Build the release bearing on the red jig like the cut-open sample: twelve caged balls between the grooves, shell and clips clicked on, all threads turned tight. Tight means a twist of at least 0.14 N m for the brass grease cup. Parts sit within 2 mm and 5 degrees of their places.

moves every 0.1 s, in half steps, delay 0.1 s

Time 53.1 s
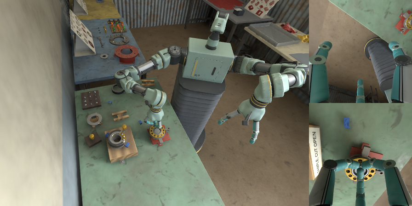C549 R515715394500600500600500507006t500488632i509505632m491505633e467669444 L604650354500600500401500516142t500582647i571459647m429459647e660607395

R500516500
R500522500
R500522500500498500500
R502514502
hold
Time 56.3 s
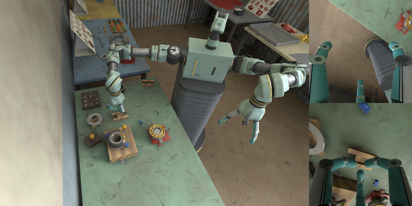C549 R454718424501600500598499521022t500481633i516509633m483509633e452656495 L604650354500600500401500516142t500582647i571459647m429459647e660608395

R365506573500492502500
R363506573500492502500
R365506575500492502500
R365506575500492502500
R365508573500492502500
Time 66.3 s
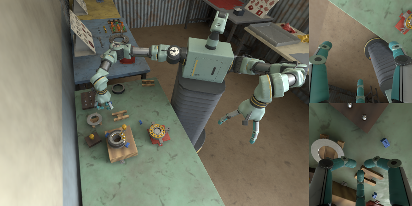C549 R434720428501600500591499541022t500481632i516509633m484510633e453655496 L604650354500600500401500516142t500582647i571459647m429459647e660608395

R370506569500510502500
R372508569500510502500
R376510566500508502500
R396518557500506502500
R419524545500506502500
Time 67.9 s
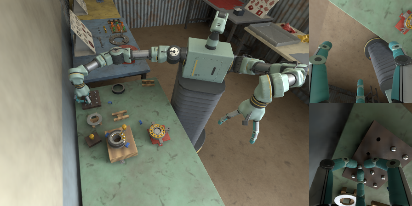C549 R397728446500600500594500533016t500484632i514508633m486508633e453661489 L604650354500600500401500516142t500582647i571459647m429459647e660608395

Rt500504501i496497500m505498500
Rt500504500i495498500m502499500
Rt500499499i495498500m500500499
Rt500501499i498499499m503498498
R504498502t500504497i497498496m507496495
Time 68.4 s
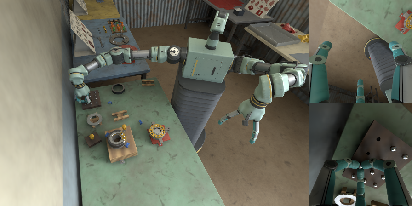C549 R397728446500600500594500533008t500488633i509505633m489507634e453661489 L604650354500600500401500516142t500582647i571459647m429459647e660608395

Ri496497495
R504496502
R506480502i496498497
R512462497500498500500
R531454486500494500500
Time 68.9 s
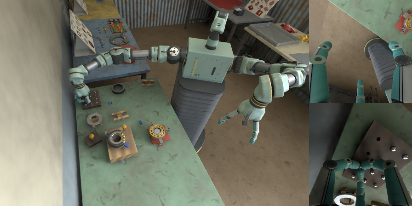C549 R397728446500600500594500533006t500488632i509505632m490506633e453660490 L604650354500600500401500516142t500582647i571459647m429459647e660608395

R558456470500488500500
R591466454500482500500
R614474442500478500500
R632482435500476498500
R638484433500474498500t500504498i495497497m506496496
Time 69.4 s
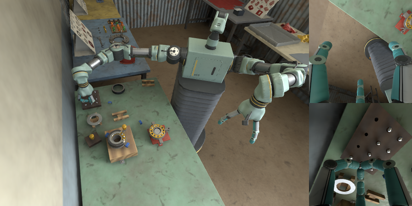C549 R408721440500600500591500541006t500488632i509505632m490506633e452656495 L604650354500600500401500516142t500582647i571459647m429459647e660608395

R640486431498472498500t500505497i494497496m507495495
R638486431498472498500
R638486431498472500500i495497496
R638486429500474500500t500504498i496498497m505496497
R638486429500474500500
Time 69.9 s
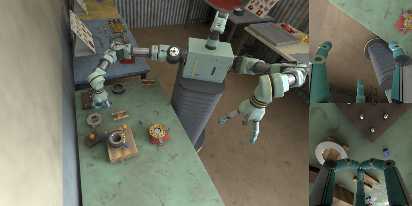C549 R434719426500600500583500556006t500488632i509505632m490506633e452656495 L604650354500600500401500516142t500582647i571459647m429459647e660608395

R638486429500474498500e501526430
R638486429500472498500e505526424
R638486431500472498500
R638486431500472500500
R638486431500474500500
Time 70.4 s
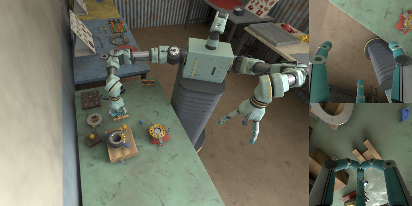C549 R460717412500600500571500570006t500488633i509505632m490506633e453661483 L604650354500600500401500516142t500582647i571459647m429459647e660608395

R638486429500474500500
R638484429500474500500
R638486429500472500500
R638486431500472498500
R634486431498474498500
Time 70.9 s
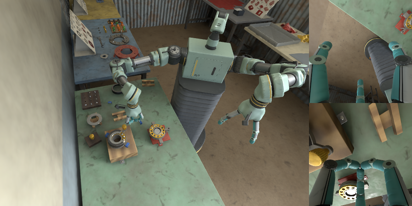C549 R486715399500600500558500581006t500488633i509505632m490506633e458666462 L604650354500600500401500516142t500582647i571459647m429459647e660608395

R626490435498476500500
R603502449498480500500
R578516463500484500500
R547526479
R523530490
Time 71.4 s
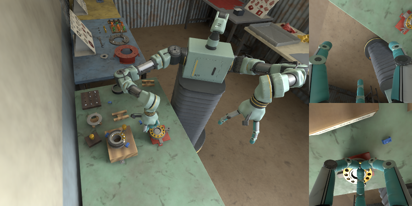C549 R508715387500600500545500589006t500488633i509505632m490506633e467668443 L604650354500600500401500516142t500582647i571459647m429459647e659608395

R510522497
hold
R502504502
hold
hold
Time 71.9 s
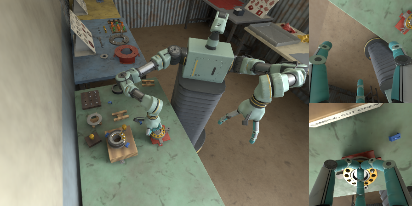C549 R511719385500600500543500590006t500488633i509505632m490506633e469671441 L604650354500600500401500516142t500582647i571459647m429459647e659607395

hold
R502496502t500503498i497498498m504497497
R502494502t500501499i499499499m501499499
R502492502t500499500i501500500m499500500
R502490502t500498500i502501500m498501500
R498480504t500497500i503502500m497502500
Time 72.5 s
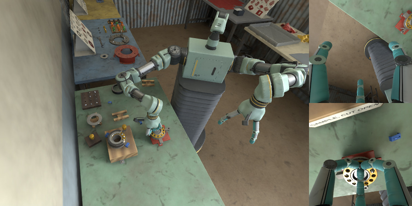C549 R511719385500600500543500590007t500488633i509505632m489506633e469671441 L604650354500600500401500516142t500582647i571459647m429459647e659608395

R489468509500502500500t500493500i507504500m494504500
R461454521500508500500t500495500
R432448535500516500500
R401446551500522500500
R384450560500524500500
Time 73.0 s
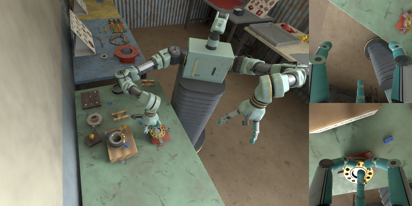C549 R506713387500600500546500589021t500481633i516509632m484510633e466667444 L604650354500600500401500516142t500582647i571459647m429459647e659608395

R378454562500524500500
R384460560500524502500i500501500m500500499
R403468549500522502500
R421480541500518502500
R423496541500516500500
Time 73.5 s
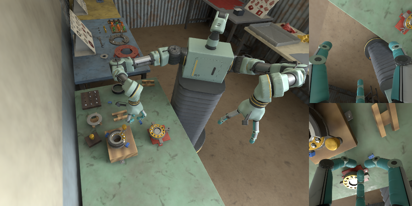C549 R484705398500600500559500581022t500481633i516509632m483510633e457660462 L604650354500600500401500516142t500582647i571459647m429459647e660608395

R411510546500518500500
R391520555500522500500
R376524562500526502500
R368526567500528502500
R366528567500528502500
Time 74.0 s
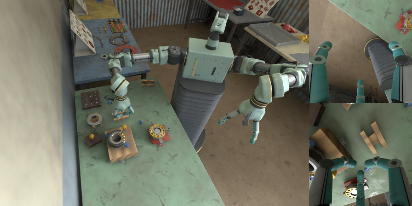C549 R465707407501600500569500572022t500481633i516510632m483510632e454659476 L604650354500600500401500516142t500582647i571459647m429459647e660608395

R366528567500528500500
R366530567500528500500
R364528569500528500500
R364528569500528502500
R364528569500528502500
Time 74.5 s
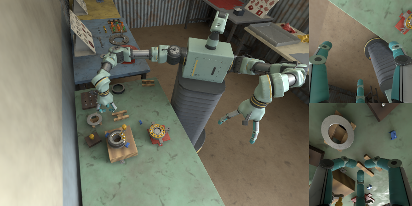C549 R439713419501600500581499558022t500481633i516510632m483510632e452657488 L604650354500600500401500516142t500582647i571459647m429459647e660608395

R364528569500528502500
R364530569500530502500
R368532567500528502500
R386536560500524502500
R411540548500520502500
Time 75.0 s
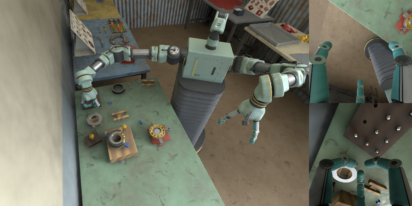C549 R412720431501600500591499542022t500481633i516510632m483510632e452658490 L604650354500600500401500516142t500582647i571459647m429459647e660608395

R442542532
R471538518
R491526509
R500514504
hold
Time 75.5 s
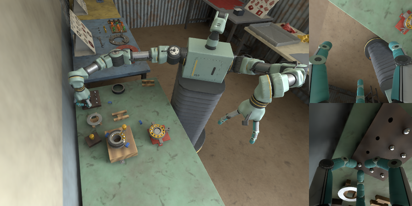C549 R400728437501600500594499534022t500481633i516510632m483510632e453661484 L604650354500600500401500516142t500582647i571459647m429459647e660608395

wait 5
R504496502
hold
R504496502
R504496502
hold
hold
Rt500505500i496497500m504498500
hold
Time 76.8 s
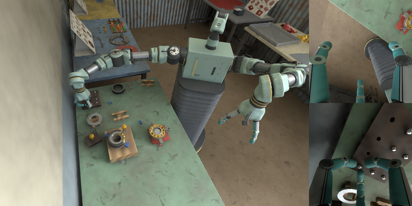C549 R400729437500600500594500534022t500481633i516510632m483510632e453662484 L604650354500600500401500516142t500582647i571459647m429459647e660608395

Rt500505500m504497500
Rt500504500i496498500m504497500
Rt500504500i496498500m504497500
Rt500499500i496498500m504498500
Ri496498500m501500500
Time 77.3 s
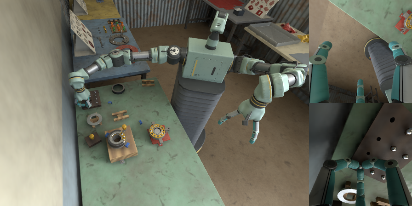C549 R400729437500600500594500534009t500488633i511506632m489506633e453662484 L604650354500600500401500516142t500582647i571459647m429459647e660608395

Rt500502498i498499498m502499498
Rt500506497i496498496m504497496
Rm505497496
R504488502
R506474500
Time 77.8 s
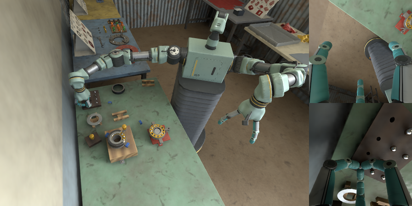C549 R400729437500600500594500534007t500488632i509505632m490506632e453662484 L604650354500600500401500516142t500582647i571459647m429459647e660608395

R522458493500494500500i496497497
R549448479500486500500
R578446463500474500500m505496497
R605450451500466500500
R621454444500460500500
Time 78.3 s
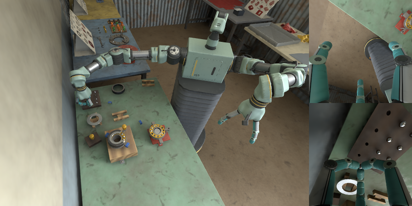C549 R405722435500600500592500539006t500489632i509505632m490506632e453659487 L604650354500600500401500516142t500582647i571459647m429459647e660608395

R628458439500458500500t500504497m505496496
R632460437500456500500t500505497i495496496
R634460437500456498500m506495495
R634460435498456498500
R634460435498456498500
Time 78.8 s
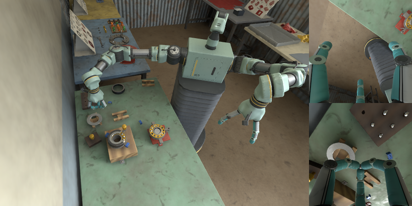C549 R429715423500600500578500563006t500489632i509505632m490506632e452657490 L604650354500600500401500516142t500582647i571459647m429459647e660608395

R632460437500456500500
R632460437500456500500
R632460437500456500500
R632460435500456500500
R634464435500456498500
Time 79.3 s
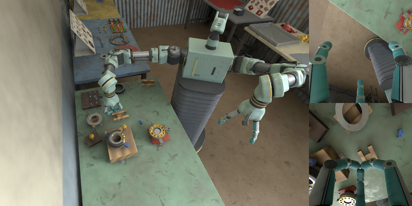C549 R454707410500600500557500582006t500489632i509505632m490505632e453659480 L604650354500600500401500516142t500582647i571459647m429459647e660608395

R634470435500456498500
R636480435500456500500
R636494435500454500500
R634510435500454500500
R632526437500456500500
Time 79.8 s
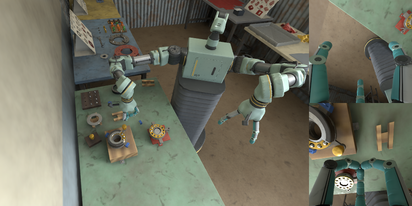C549 R479703397500600500530500595006t500489632i509505632m490505632e457660462 L604650354500600500401500516142t500582647i571459647m429459647e660608395

R630536437500458500500
R628546439500458500500
R619550444498462498500
R599554453498468498500
R572552467498476498500
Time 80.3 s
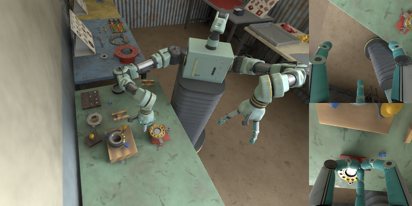C549 R504710385500600501502499600006t500489632i509505632m490505632e466664443 L604650354500600500401500516142t500582647i571459647m429459647e659608395

R543546481
R522534493
R508520499
hold
hold
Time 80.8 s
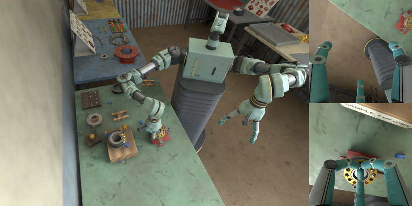C549 R513719381500600500491500600006t500489632i509505632m490505632e471670437 L604650354500600500401500516142t500582647i571459647m429459647e659607395

hold
Rm505494496
hold
hold
hold
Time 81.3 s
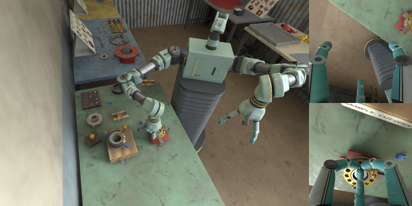C549 R513719381501600500491500600006t500489632i509505632m490505632e471670437 L604650354500600500401500516142t500582647i571459647m429459647e660607395

hold
hold
R500496502
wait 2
Rt500503499i497498499m503497498
R502496502t500500499i499500500m501500500
R502494502t500498500i501501500m499501500
R502490502t500497499i503501499m497501499
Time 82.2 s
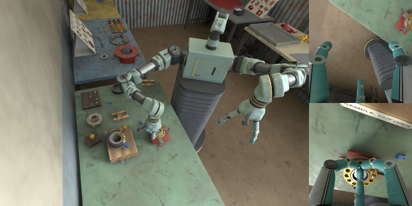C549 R512719381501600500491500600007t500488633i509505632m490505632e471670437 L604650354500600500401500516142t500582647i571459647m429459647e659607395

R500482504t500496500i504502500m496502500
R493472511500502502500t500495500i506503500m495503500
R472470526500510502500i505503501m496503501
R445472546500520500500
R418482566500528500500t500499500
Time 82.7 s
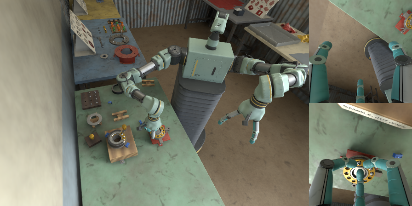C549 R511716382500600500493500600018t500482632i515508632m485508632e470668438 L604650354500600500401500516142t500582647i571459647m429459647e659607395

R399492581500534500500
R388500590500538500500
R384504592500540500500
R384506594502540500500m500501500
R384506594502540500500
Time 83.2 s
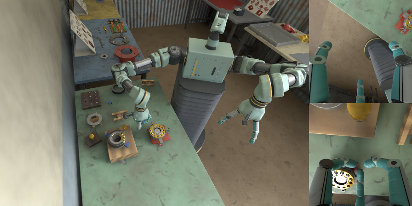C549 R492715396500600499514501599021t500481632i516509632m484509633e459666458 L604650354500600500401500516142t500582647i571459647m429459647e660607395

R384506594502540500500
R384506592500540500500
R384506592500540502500
R382506592500540502500
R382506594500540502500
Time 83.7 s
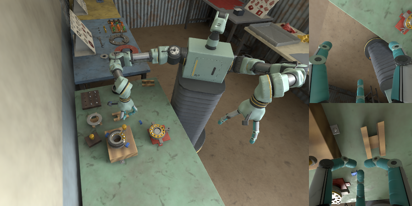C549 R470717413501600500540500592021t500481632i516509632m484510633e453661482 L604650354500600500401500516142t500582647i571459647m429459647e660608395

R382506594500542500500
R382506594500542500500
R384506594500540500500
R382506594500540502500
R382506594500540502500
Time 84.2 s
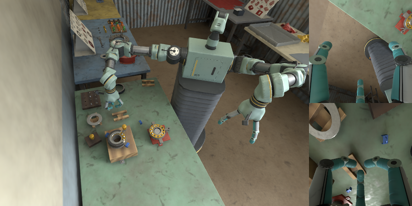C549 R447719430501600500563499578021t500481632i516509632m484510633e453653500 L604650354500600500401500516142t500582647i571459647m429459647e660608395

R382506594500540502500
R384506594500540502500
R384506594500540502500
R384506594500540502500
R384506592500540500500
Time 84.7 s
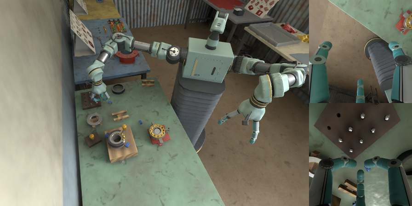C549 R423721448501600500581499558021t500481632i516509632m484510633e455647510 L604650354500600500401500516142t500582647i571459647m429459647e660608395

R388508590500538500500
R403516579500534502500
R426524561500526502500
R454530539500516502500
R477532522
